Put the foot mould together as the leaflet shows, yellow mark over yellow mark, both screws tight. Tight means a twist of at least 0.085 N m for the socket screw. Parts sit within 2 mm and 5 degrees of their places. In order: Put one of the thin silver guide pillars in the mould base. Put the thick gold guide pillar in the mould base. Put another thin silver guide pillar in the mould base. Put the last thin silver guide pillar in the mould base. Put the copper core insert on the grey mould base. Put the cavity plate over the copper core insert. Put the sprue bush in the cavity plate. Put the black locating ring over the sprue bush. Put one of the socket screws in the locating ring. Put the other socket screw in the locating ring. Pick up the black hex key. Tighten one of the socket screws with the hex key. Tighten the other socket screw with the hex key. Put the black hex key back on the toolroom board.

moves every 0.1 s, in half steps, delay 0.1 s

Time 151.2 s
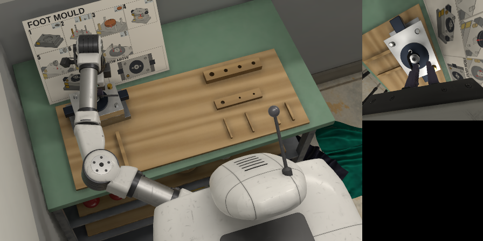C561 R439891493500600501488499599020e449846403

R502462486499500510500
R502476469499500516500
R502490463499500516500
R499496472498500512500
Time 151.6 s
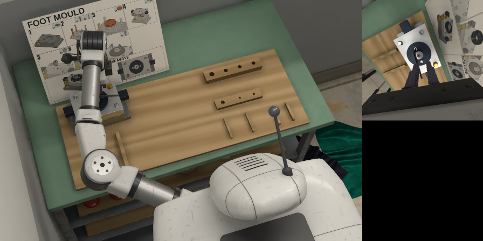C561 R439885489493600501488498599020e450841401

R501500485
R499500496499500502500
R500500500
R500500500
hold
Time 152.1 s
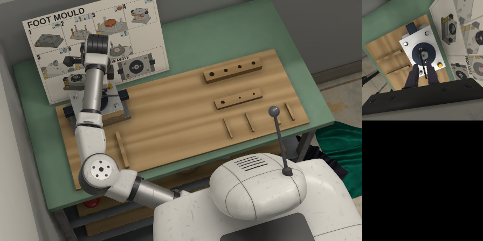C561 R439885486488599500488498599020e450839397

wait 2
R498506499
R496514499501502503500
R496526499503504503500
R494530498503504503500
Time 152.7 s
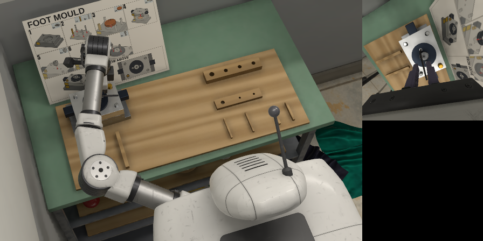C561 R439886486487599501489498599020e449839396

R496528499503502503500
R496522501
hold
hold
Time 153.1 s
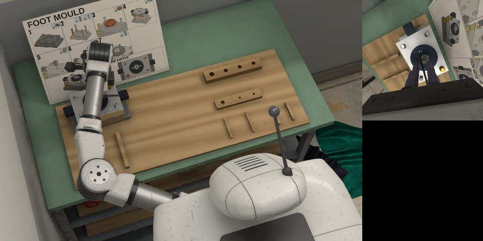C561 R438891486486599503490496599020e448841394

hold
R500500500500500500480
hold
hold
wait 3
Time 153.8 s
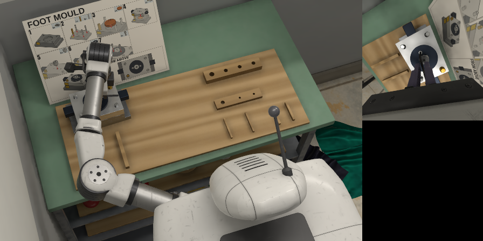C561 R438892486486599503490496599005e448842394

hold
hold
R498500493497526491500
R495498488495550484500
R494498487494562481500
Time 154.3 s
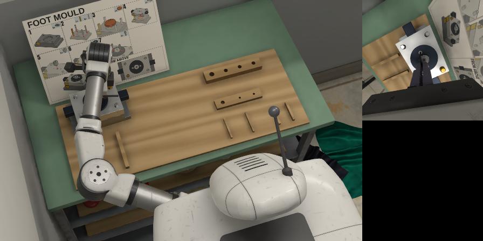C561 R438891486488599503495497600004e448842394

R492498487495560484500
R493500489497556491500
R493502489499550496500
R494502492500540500500
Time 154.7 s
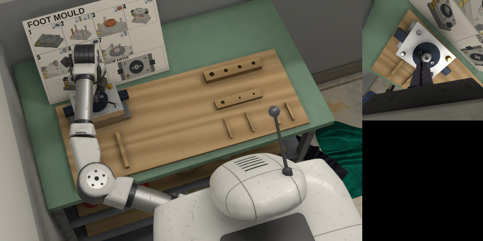C561 R436891483500600502536498593004e447845393

R496502494500532500500
R497502497499520502500
hold
hold
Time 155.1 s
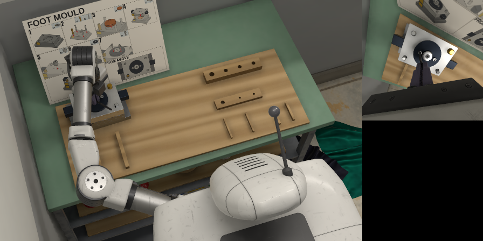C561 R436891482500600502555498583004e446846392

R499502502500494500500
R499502502500488500500
R501502504500480500500
R503500505500476500500
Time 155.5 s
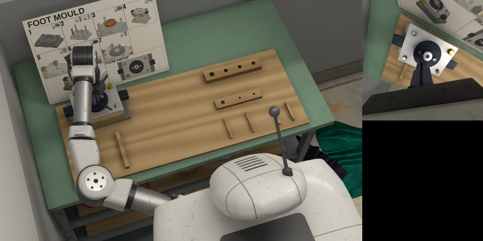C561 R436891482500600502553498585004e446846392

R503490505500480500500
R503482503500486500500
R508480507500482500500
R515488513500468500500
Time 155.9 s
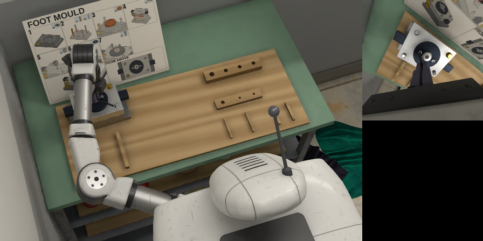C561 R436889483500600502541498591004e447845393

R521492519500454500500
R527492521501442498500
R530488524503436499500e506494519
R530490524501436498500
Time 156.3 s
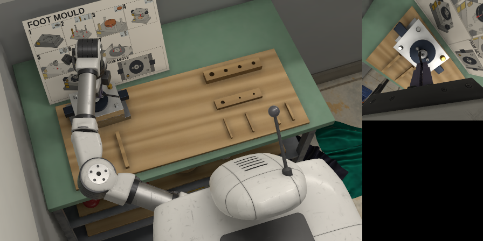C561 R440887486500600502513498599004e448842396

R527492521501442498500
R522494518500452500500
R515496511500466500500
R510500509500480500500
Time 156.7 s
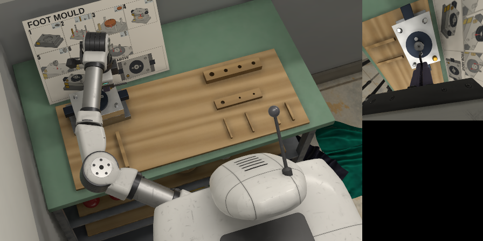C561 R446885490500600503473498596004e450841400

R504504506500490500500
hold
hold
hold
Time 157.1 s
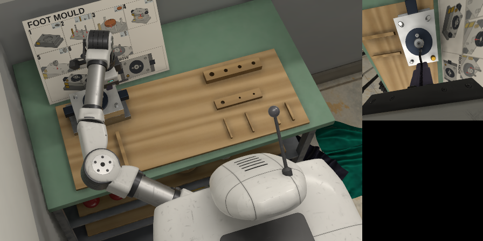C561 R447885492500600503464498593004e450840401

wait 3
R500506500
R500514500501500498500
R498518499
R498516499
R501512498
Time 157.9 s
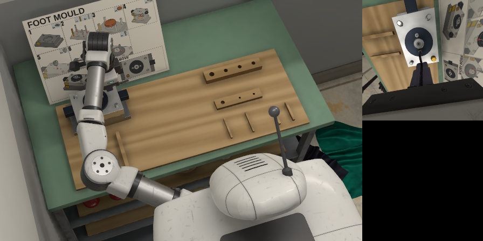C561 R447888492501600503464498593004e450841400

R501510498
hold
hold
hold
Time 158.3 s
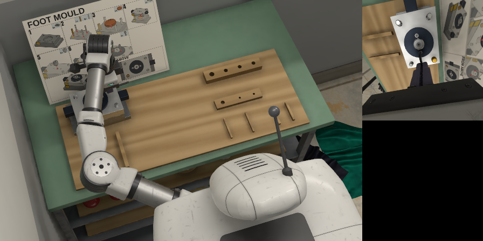C561 R447890491501600503464497593004e449842400

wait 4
R500500500500500500518
hold
hold
hold
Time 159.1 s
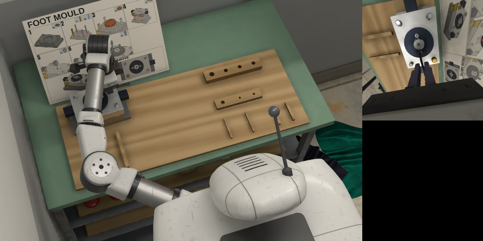C561 R447890491501600503464497593018e449842400

hold
hold
R500496500
R500490500
R500480500
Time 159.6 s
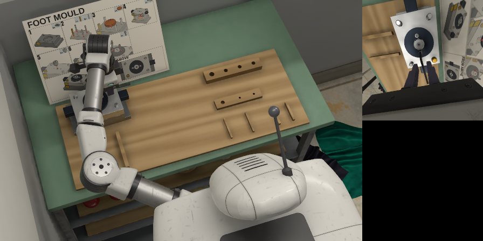C561 R447889491501600503464497593022e449842400

R500472500
R497476482
R495492452
R478512438497498501500
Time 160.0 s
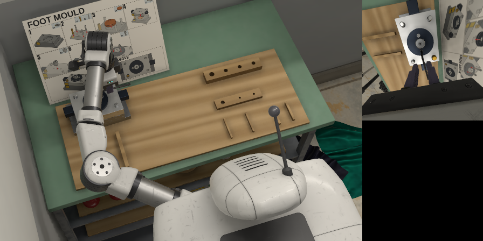C561 R447885489501600503464497593022e450840399

R453526449
R450528471
R468518488
hold
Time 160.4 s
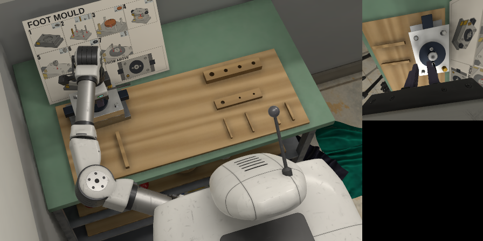C561 R439889480500600502463498593022e447841390

hold
hold
R471510518500500500478
R445518539
R455524567500498500500
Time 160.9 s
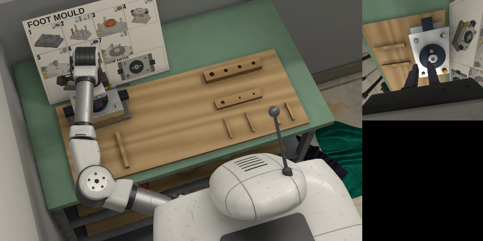C561 R437890481500600502463498593022e447842391

R492520584
R537512579499496502500
R567506558499496502500
R585502517501496503500
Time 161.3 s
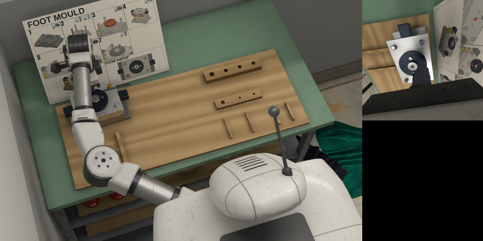C561 R434894496501600502462499592000e451845407

R585500479502496501500
R562500440
R530500419500496500500e475496416
R488500414498496499500
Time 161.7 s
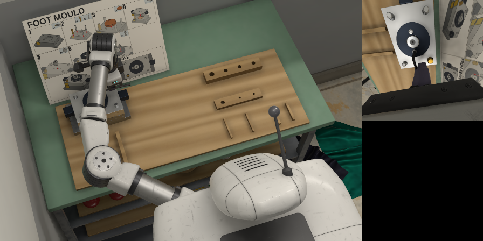C561 R449894494500600502459498591000e450843402

R453500426499496497500
R423500458499496497500
R411500494
R422500538500496500500
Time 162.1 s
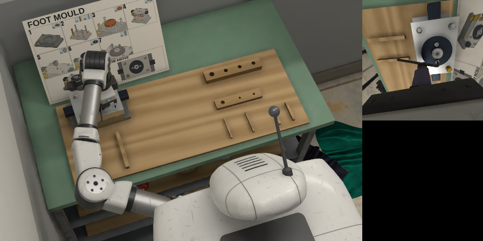C561 R442894480500600502457498590000e446844389

R447502567500496500500
R489500585500496500500
R525500584499496502500
R562500562
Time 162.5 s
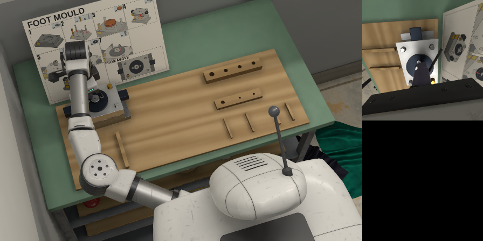C561 R431894490501600502454499589000e449845402

R582500531501496503500
R586498488502496501500
R570498451500496500500
R536498421500496500500
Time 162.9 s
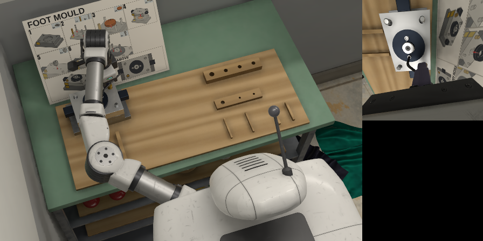C561 R445894498500600502452498588000e451844407

R502500410501496498500e475500410
R458500421501496498500e480506426
R434502445499496497500e488510448
R446502472
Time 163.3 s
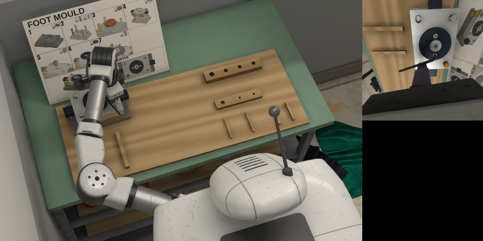C561 R447894482500600502450498587000e447843391

R477500488
hold
hold
hold
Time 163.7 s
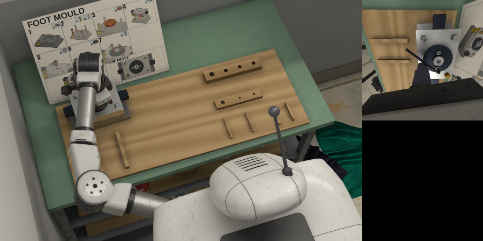C561 R440894478501600502449499586000e446844388

hold
R467500519
R439500539
R442502567
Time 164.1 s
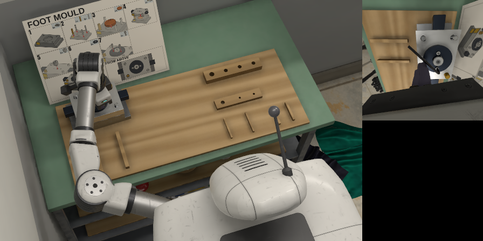C561 R438894479500600502449499586000e446844389

R475502584
R518500586
R553500570
R579500534
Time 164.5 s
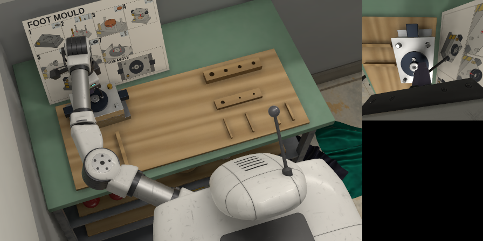C561 R432894494501600501449499586000e450846405

R589500497
R573500456
R548498429
R505500413
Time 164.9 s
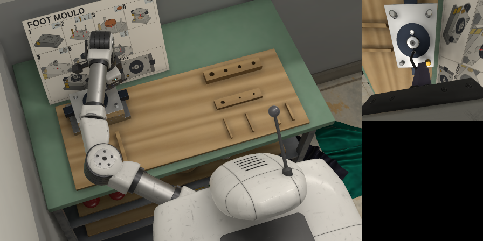C561 R448894495500600502449499586000e450844404

R468500416
R434500443
R417500477
R415502521
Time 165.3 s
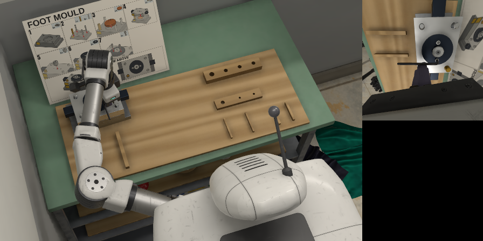C561 R444894480500600502449498586000e447843389

R432502554
R470500581
R507500588
R547500574
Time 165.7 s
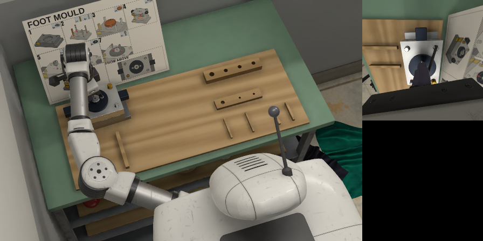C561 R431894488501600501449499586000e449845400

R575498547e514502536
R587498505
R582500468
R552500431
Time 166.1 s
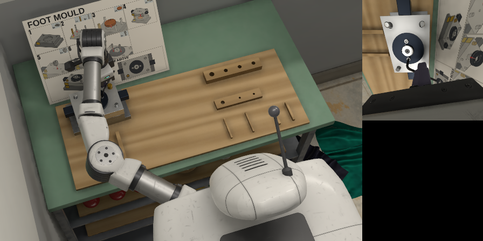C561 R443894498501600502449499586000e452845408

R525500418
R505498439
hold
hold
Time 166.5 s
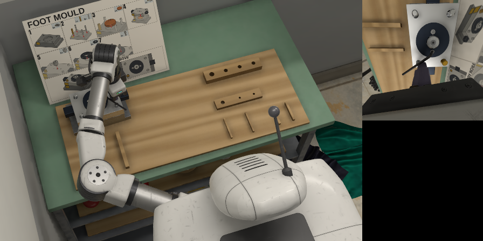C561 R450894485500600502449498586000e447843394

hold
hold
hold
R470502476500500500520
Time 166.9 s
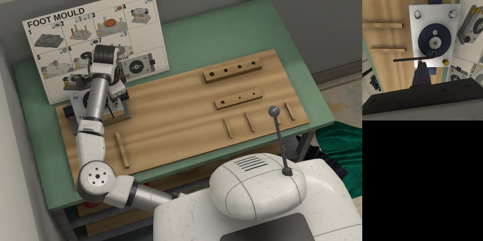C561 R450894485501600502449499586000e447843394

R438500457
R413500470
R413500510
R431502551
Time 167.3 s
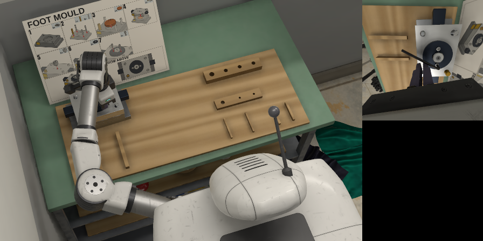C561 R440894479501600502449499586012e446844389

R460500577
R501500587
R539500580
R571500553
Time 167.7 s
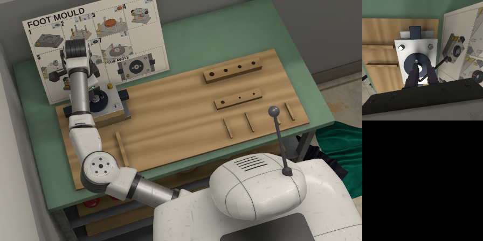C561 R431894492501600502449499586020e450845403

R583498523
R559498505
hold
R501492503
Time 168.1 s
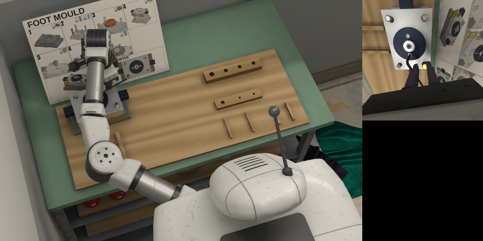C561 R445894499500600502449499586020e452844408

R499482504
R499464504
R500456500499500502500
R507462485495500509500
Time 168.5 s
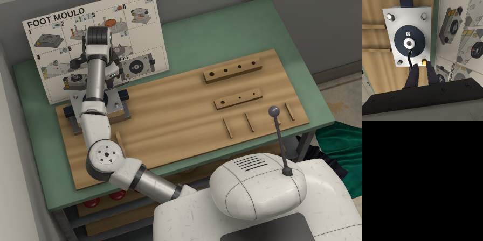C561 R445890499500600502449499586020e453843409

R514476471491500516500e502478488
R514490469491500516500
R510498476492500510500
R504500487496500505500
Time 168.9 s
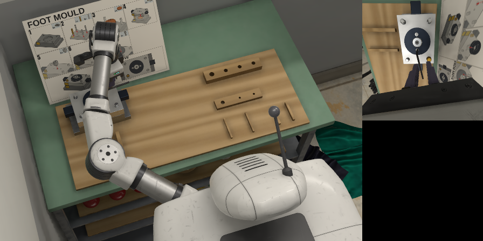C561 R447885495492600497449498586020e453838407

hold
hold
hold
hold
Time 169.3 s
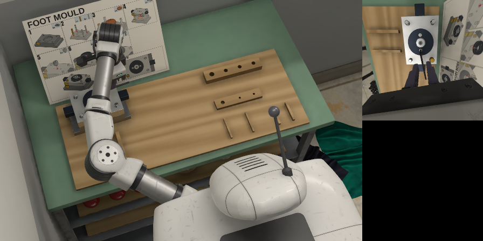C561 R448885493490599496449498586020e453837406

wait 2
R500508500499500504500
R502516501498500506500
R502524501498498508500
R500530500495498509500
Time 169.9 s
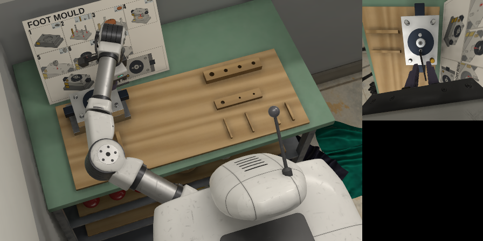C561 R448887493488599495449498586020e453838406

R498528499
R498522499499500504500
R498512499
hold
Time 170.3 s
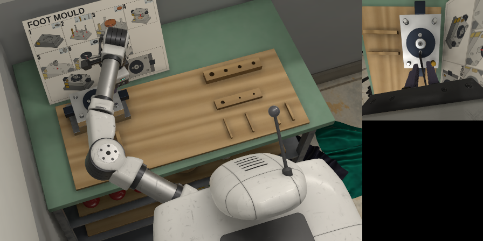C561 R448892493484598493448497586020e453839407

hold
hold
R500500500500500500480
hold
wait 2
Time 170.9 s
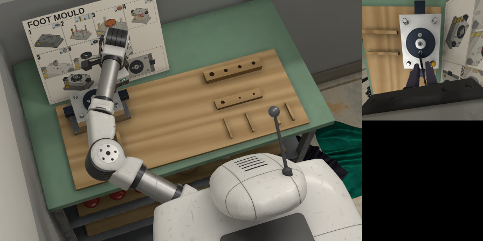C561 R448892493484598493448497586009e453839407

hold
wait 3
R500498494504528487500
R501496485506554475500
R499494483507566473500
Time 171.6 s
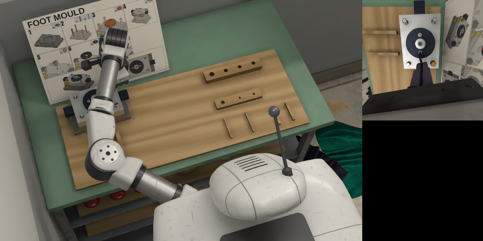C561 R448892493485599494453498588004e452840406

R499496483504562480500
R499500485501556490500
R500500487499550496500
R499502491498542499500
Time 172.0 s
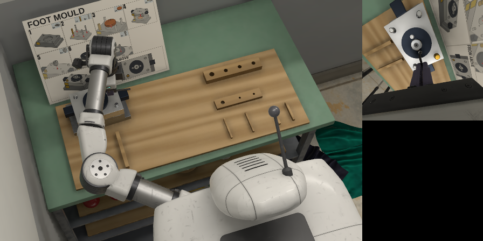C561 R448891489499600501494498600004e449844399

R498502493500534500500
R499502496500520500500
hold
hold
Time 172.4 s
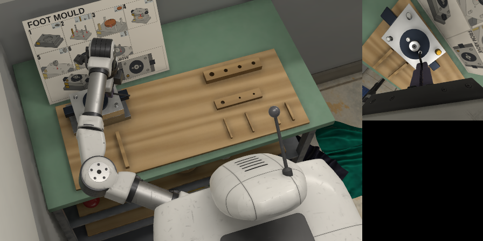C561 R448891488499600501517499598004e448845398

R499500504501484498516
R499500508501470498500
R500500506500474500500
R501498504
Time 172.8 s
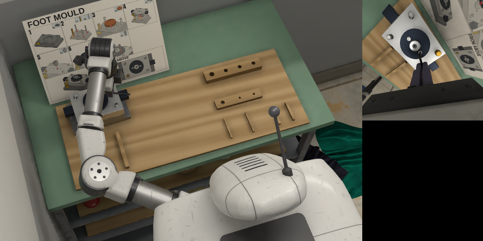C561 R448891489500600501508499600004e448844398

R500490500
R500480500
R501472498506500500500
R501472498516500501500
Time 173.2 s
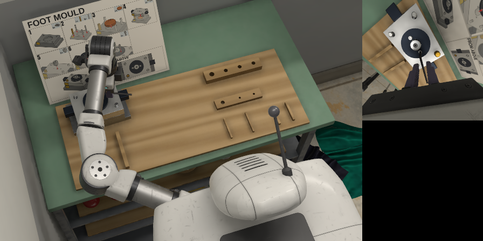C561 R448889489499600501503499600020e449843399

R499484496531502502500
R500496494546502502500
R500504494556504503500e473554388
R501502492561504505500
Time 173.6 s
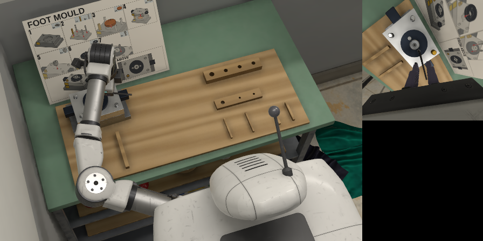C561 R448885488498598520504480598020e446844388

R501502492561504505500
R501500490562504503500
R501500490562504503500
R502498488560504503500
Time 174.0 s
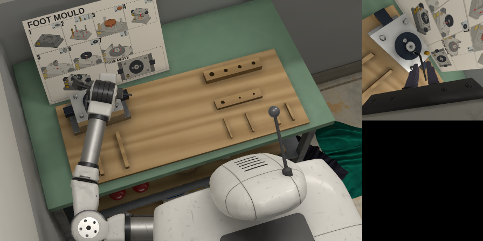C561 R448886486496581559508442581020e443859364

R502498488553502505500
R501500490543502503500
R502508494527502502500
R501516496513502500500
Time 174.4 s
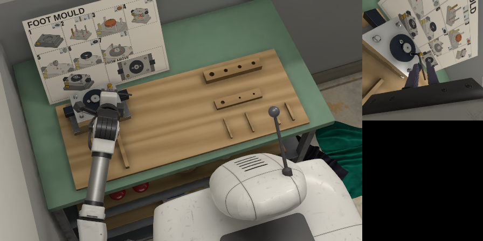C561 R448885484495554584511417554020e447880348

R501514498
hold
R499502502500500500500
hold
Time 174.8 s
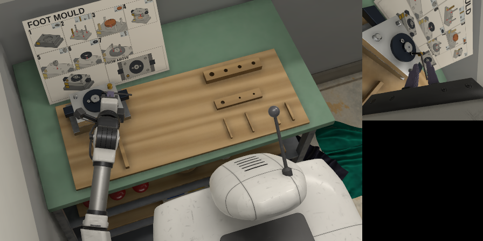C561 R448887483496549587512414549020e449885346

hold
hold
hold
R500502506
R500506513497502501500
